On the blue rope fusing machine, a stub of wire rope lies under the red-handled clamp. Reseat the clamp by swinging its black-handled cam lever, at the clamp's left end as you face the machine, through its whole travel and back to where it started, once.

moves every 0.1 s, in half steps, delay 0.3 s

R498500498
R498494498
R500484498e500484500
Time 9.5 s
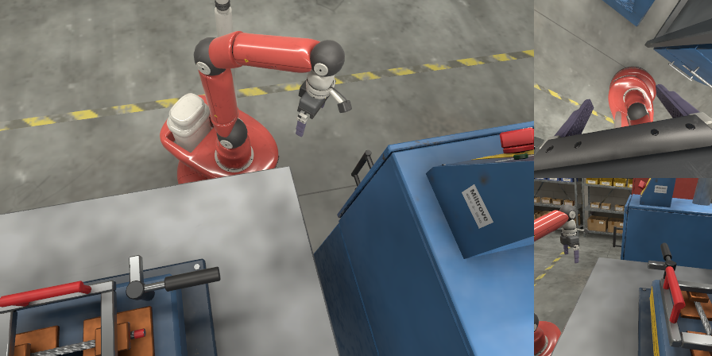C565 R539694390500600500445500416110e469673425

R500468500e500466500
R498456500e500456500
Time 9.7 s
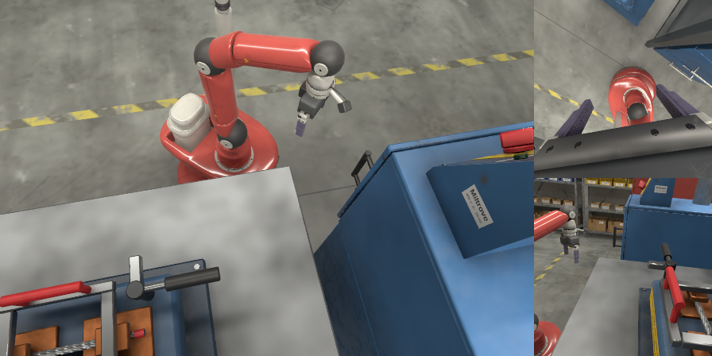C565 R539694390500600500445500416110e469673425

R498446498e504456499
R498448498e504456499
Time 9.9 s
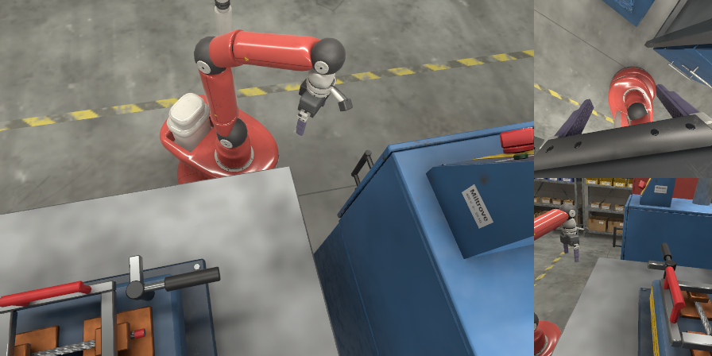C565 R540690390500600500445500416110e470669425

R500452498e502458500
R498458498e500458500
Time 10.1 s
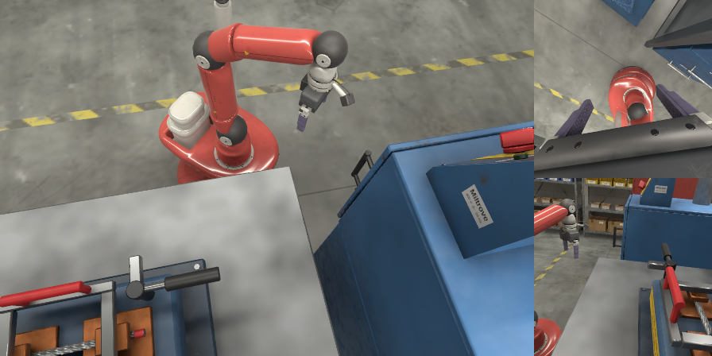C565 R539685390500600500445500416110e470664425

R498458498e500458500
R498458500e498458500
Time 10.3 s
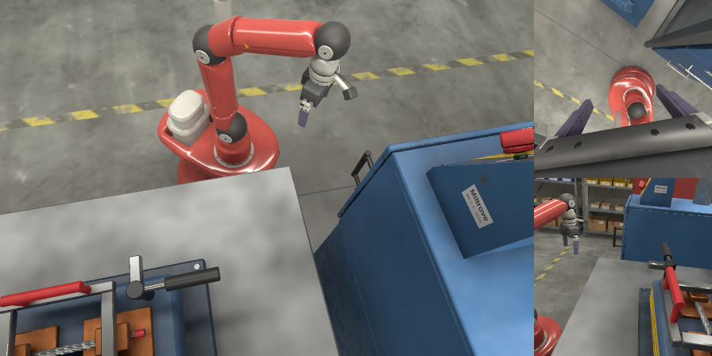C565 R539680390500600500445500416110e470660425

R500458500e500458500
R500460498e500458500
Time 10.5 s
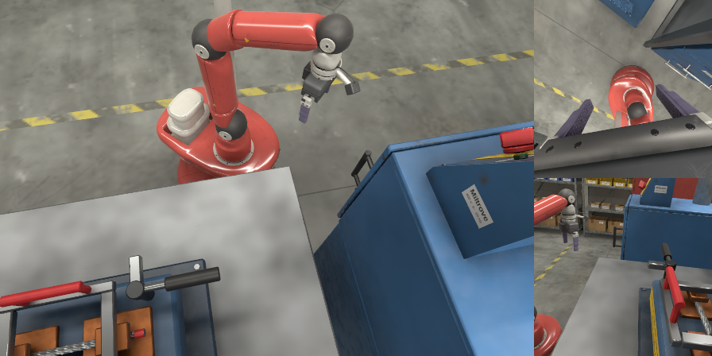C565 R539675390500600500445500416110e470655425

R498466498e496458501
R498478498e492466502
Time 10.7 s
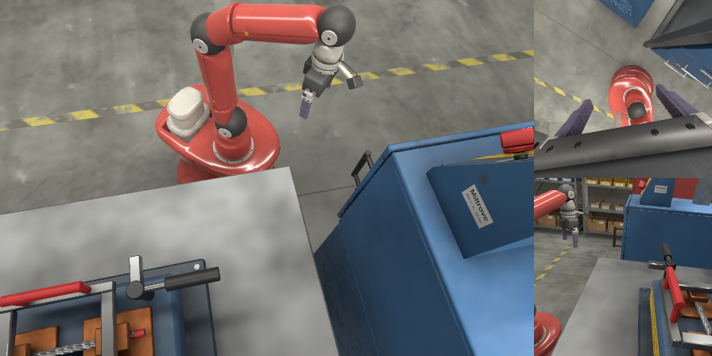C565 R539671390500600500445500416110e470651425

hold
hold
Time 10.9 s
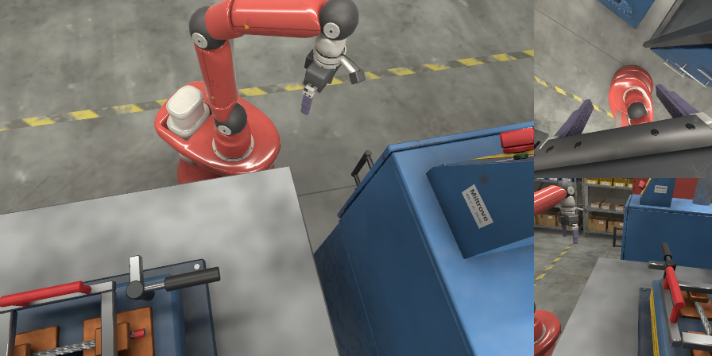C565 R540667390500600500445500416110e470646425

hold
hold
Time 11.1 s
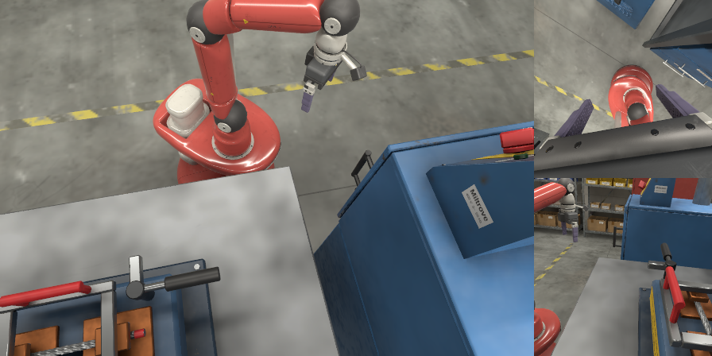C565 R539666390500600500445500416110e469644425

hold
R490496472495498503500
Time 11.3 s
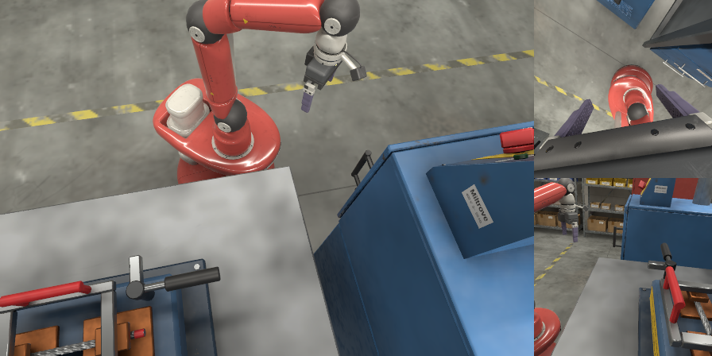C565 R539666390500600500445500416110e469644425

R481492441488494509500
R471486414481490515500
R464482401475488518500
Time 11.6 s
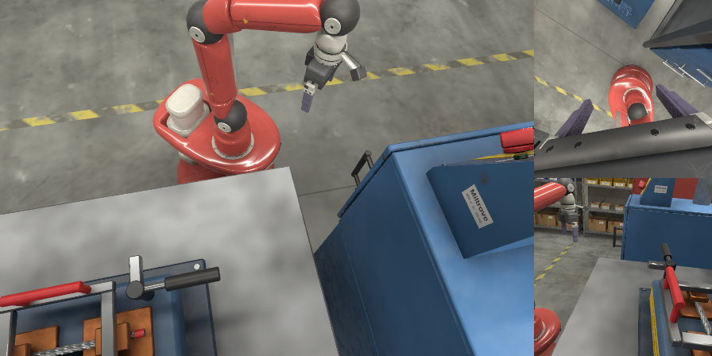C565 R539666388499600498446498416110e470644425

R458478395473488518500
R456476393473488518500
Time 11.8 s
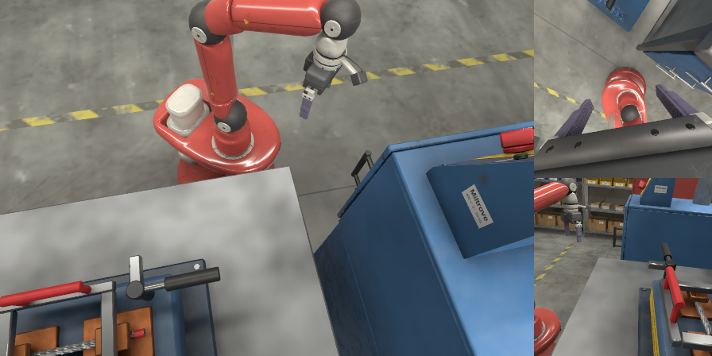C565 R536664379494599492449490415110e472644424

R454472395474488520500
R451468398474488520500
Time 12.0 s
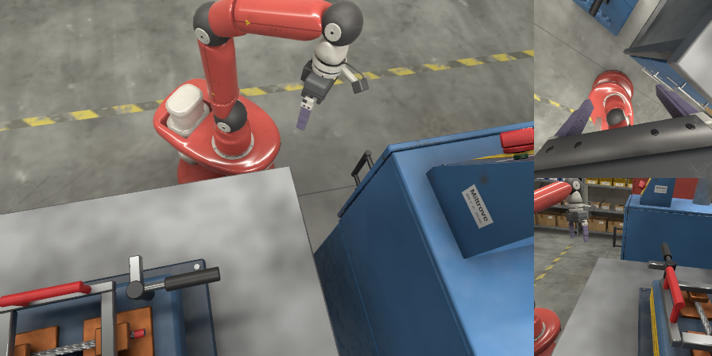C565 R532662368488598482454478414110e475644423

R447464401471488519500
R446462403471488519500
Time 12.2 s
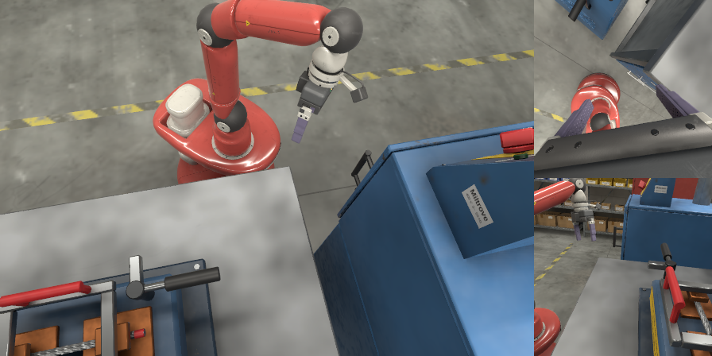C565 R527659357482594472460467415110e477644421

R444458406471488519500
R442458406471488519500
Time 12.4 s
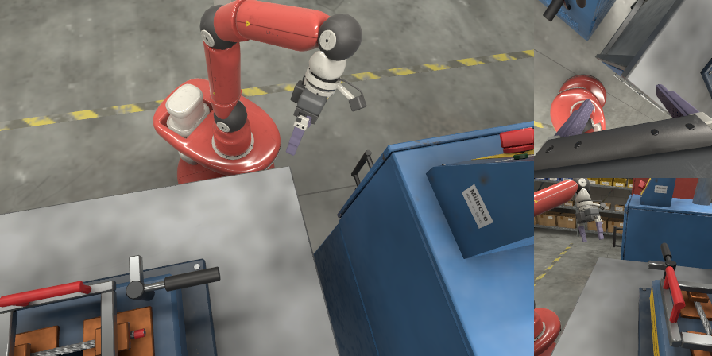C565 R522656346477590462466456417110e478644420

R439454409473486518500
R437452411473486518500
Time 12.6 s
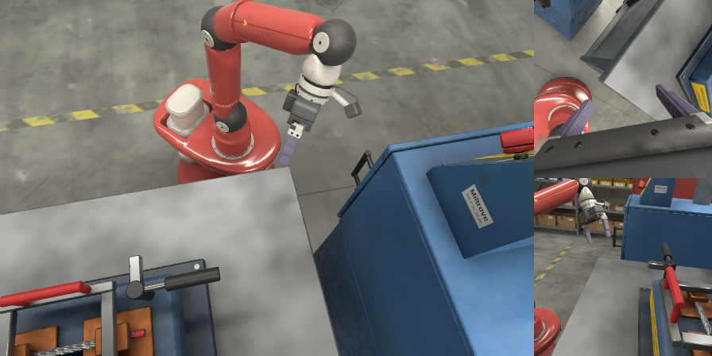C565 R516652336473584453473446420110e479644419

R436452416473488518500
R437454418473490518500
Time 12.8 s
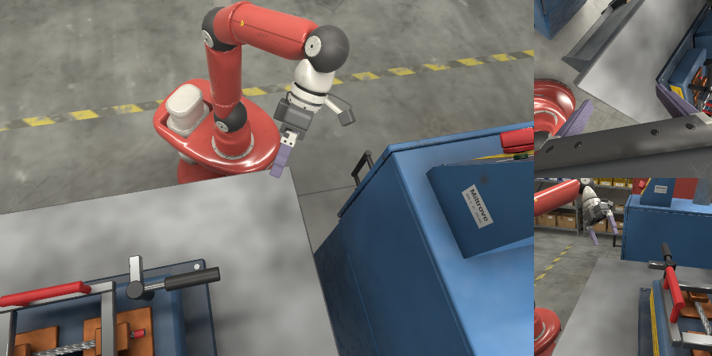C565 R510647327470577444481437425110e479644419

R434454416475490518500
R434458414475488516500
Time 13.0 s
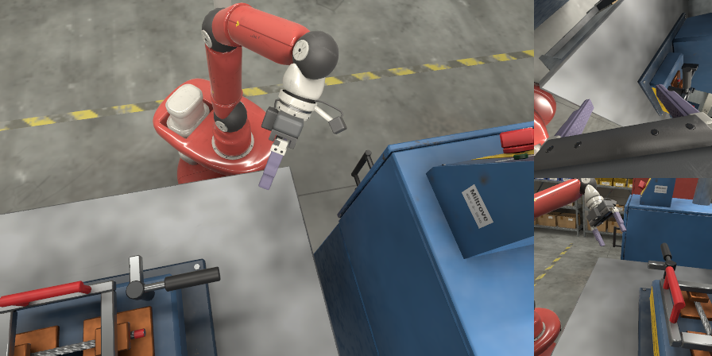C565 R504642318468569435488429430110e479644418

R434464414477488515500
R438472415478490513500
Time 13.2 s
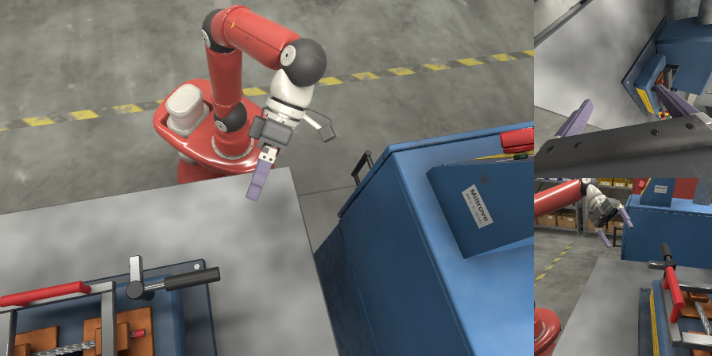C565 R497638309466561429496423436110e480644417

R453482424482492510500
R464492438487494507500
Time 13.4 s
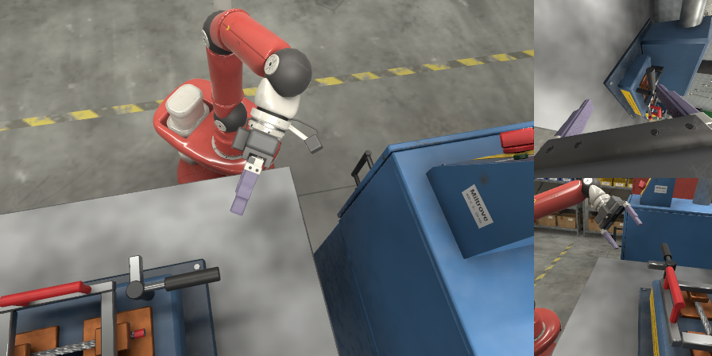C565 R490634300466553422503418443110e480644416

R480496465493496504500
hold
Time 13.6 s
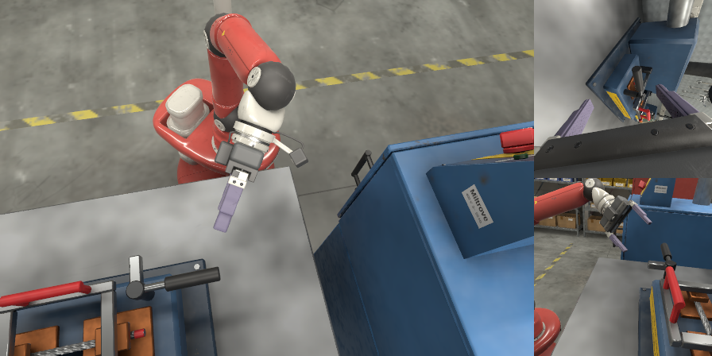C565 R484632291466547418508415448110e482644413

hold
hold
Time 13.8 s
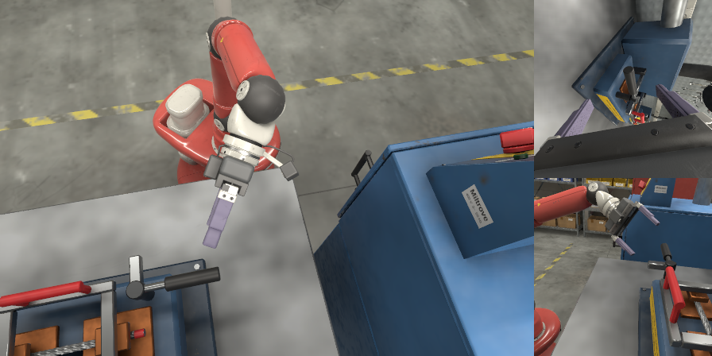C565 R482632287467544417510414450110e483645411

hold
hold
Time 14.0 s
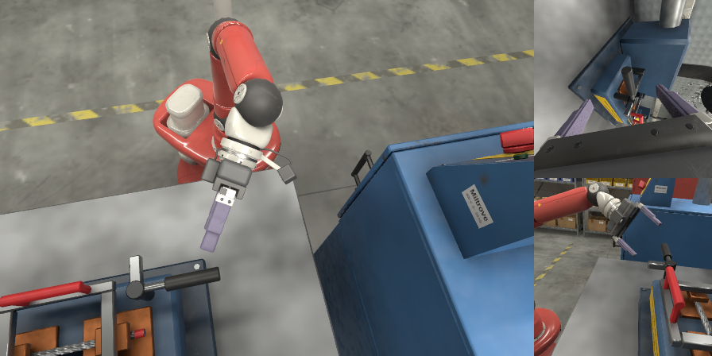C565 R482631287467544416510413451110e483645412

R497504476500500500467
R495510452500500500460
R495520429500500500460
R493526422500500500462
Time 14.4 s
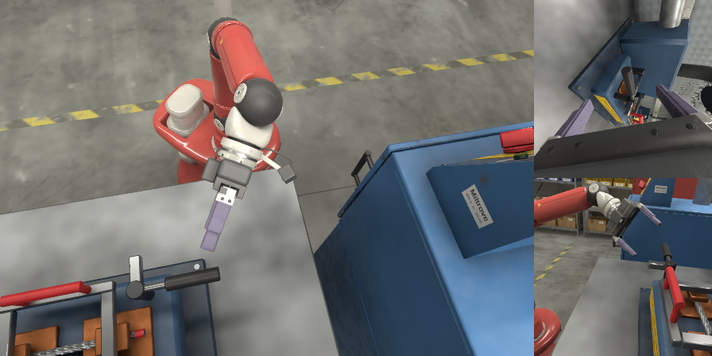C565 R482631286467543416510413451110e484645410

R489530425
R490530435500500500480
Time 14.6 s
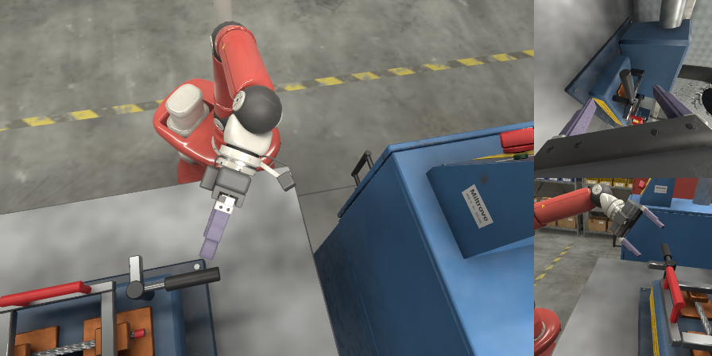C565 R482633280467544416510414451086e488646404

R491522451
R493516467498500500500
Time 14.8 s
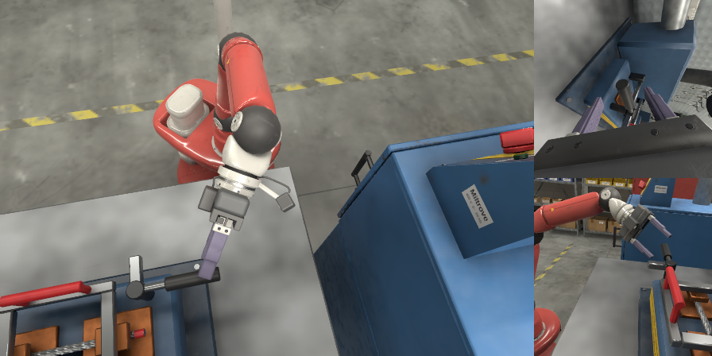C565 R481636271467544417510414450057e492649397

R497506484
hold
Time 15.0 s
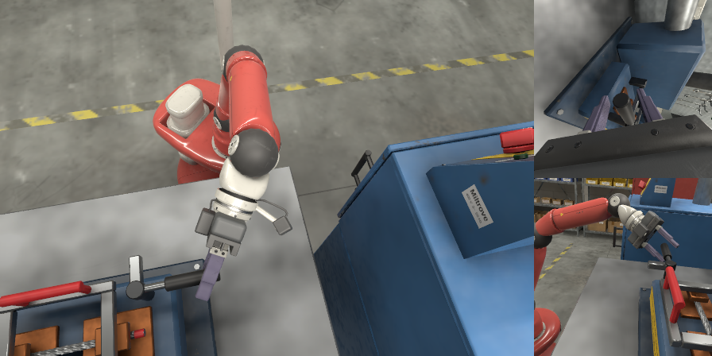C565 R480640264467544417510414450045e493651391

hold
R499498504500500500460
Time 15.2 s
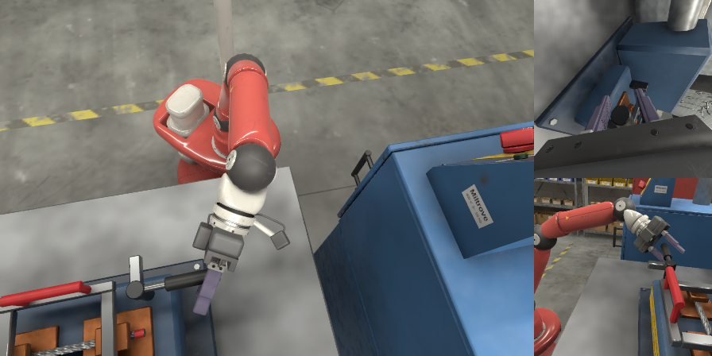C565 R479641261466544417510414451045e494651389

R498498502500500500460
R498498502500500500464
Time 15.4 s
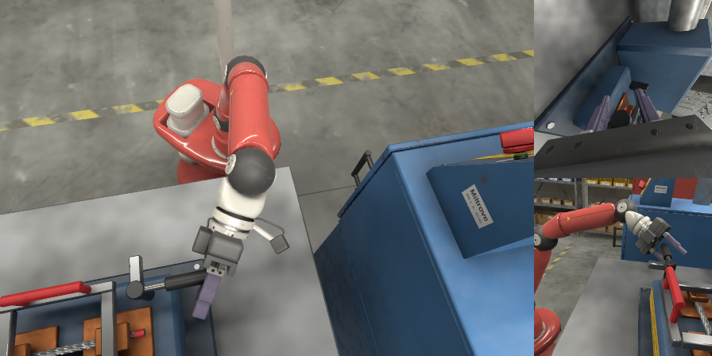C565 R479641261466543416510414451045e494651389

hold
hold
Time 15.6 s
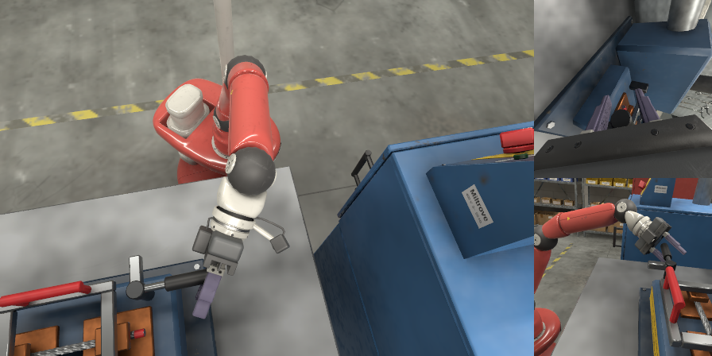C565 R479641261466544416510414451029e494651389

hold
hold
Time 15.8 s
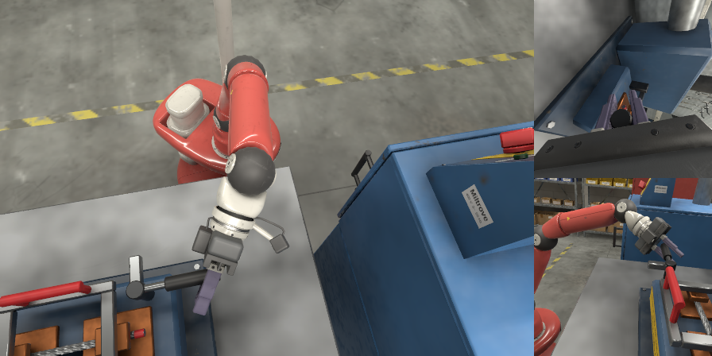C565 R479641261466544416510414451023e494651389

hold
R499496504
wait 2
R497496515500496500500
R497496525500492500500
R496494536498482502500
R492492549495470505500
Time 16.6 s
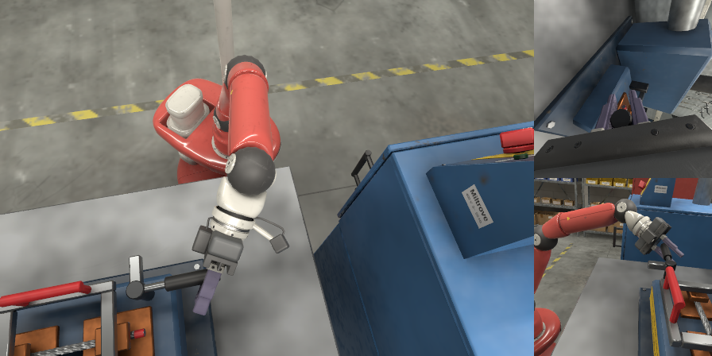C565 R479641261467544416510414451023e493651390

R488492548493468508500
R485492542494472510500
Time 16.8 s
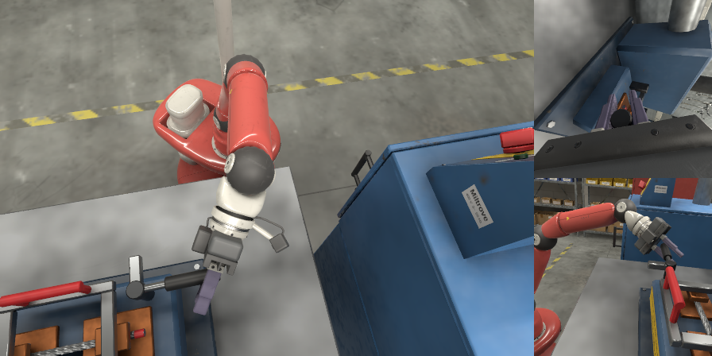C565 R479641262469544416512414450023e491649394

R477492544490474512500
R471490545488472513500
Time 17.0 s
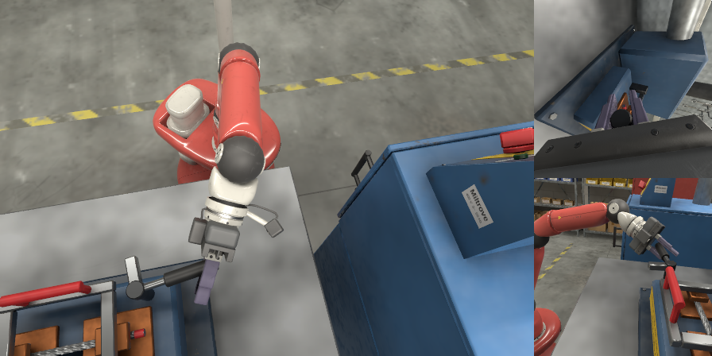C565 R479641267480542411521414454023e486646402

R466490542488470513500
R462490539488470513500
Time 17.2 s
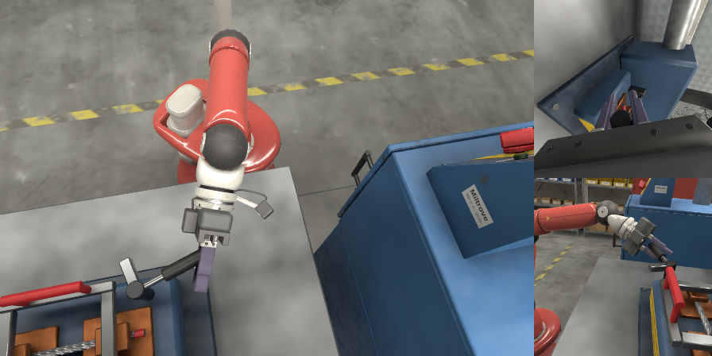C565 R478641271488539409528413459023e481645409

R456490534486472511500
R455490528484472510500
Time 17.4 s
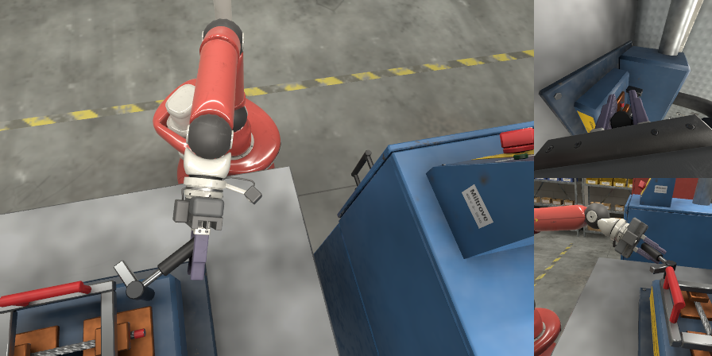C565 R475640275497535406536413466023e477644415

R462490521487480507500
R470492513491488504500
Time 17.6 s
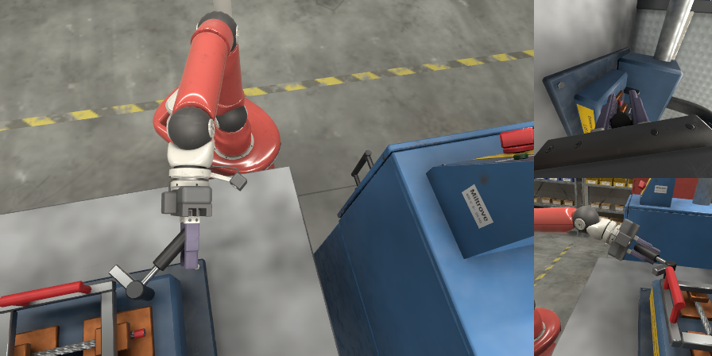C565 R472640278507532405543413474023e475644419

R477490509492492502500
R478484513491492504500e475502510
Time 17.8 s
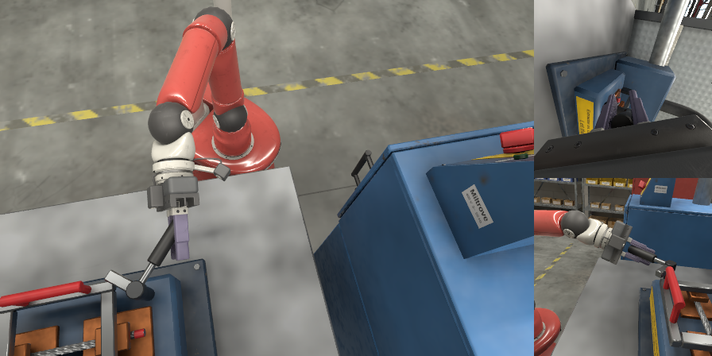C565 R468639281516527405547413483023e473644420

R478484513491492504500e456504512
R476486511490490502500e439508510
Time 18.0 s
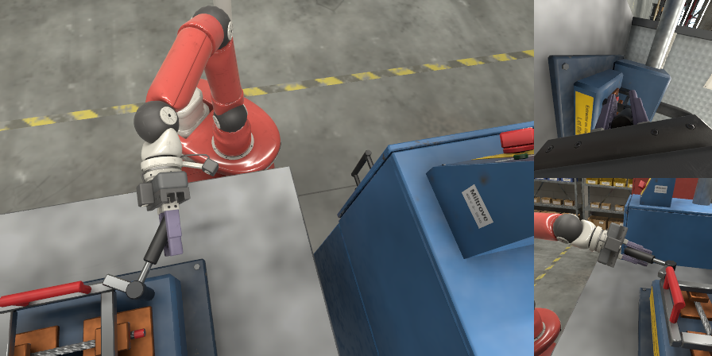C565 R466639282520526405548413487023e472644420

R468484511488486503500e408514508
R463484508486484503500e382526504
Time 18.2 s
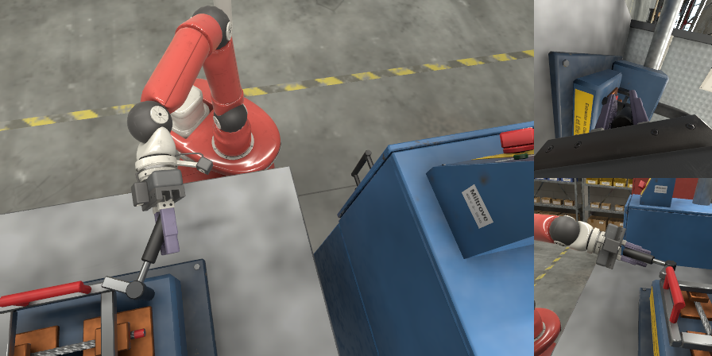C565 R465639282523524406549413490023e469644421

R458486505486482501500e372536496
R460486503486480501500e380546486
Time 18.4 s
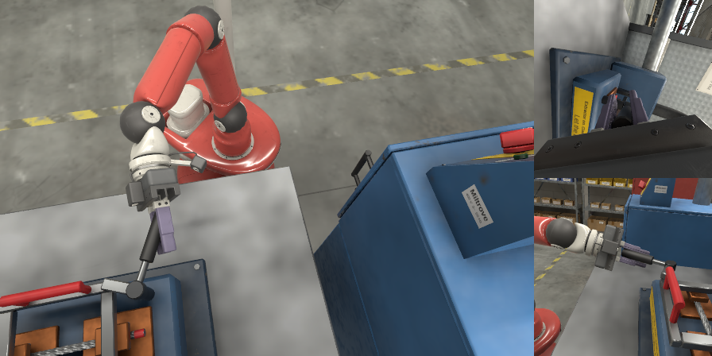C565 R463639283528522406549413494023e460646421

R461486500485482499500e393550479
R469488499490490500500e431536485
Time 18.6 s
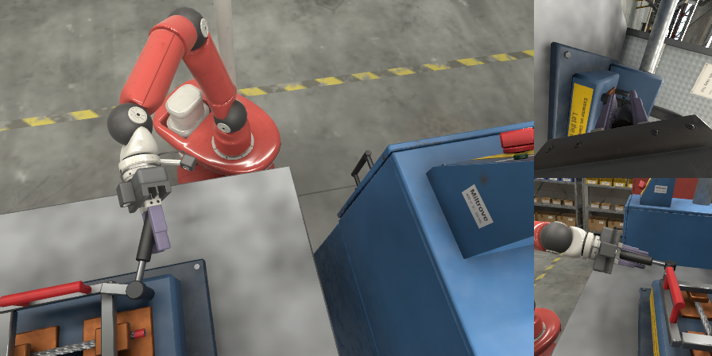C565 R460638283534519408549413501023e447649421

Re470516494
hold
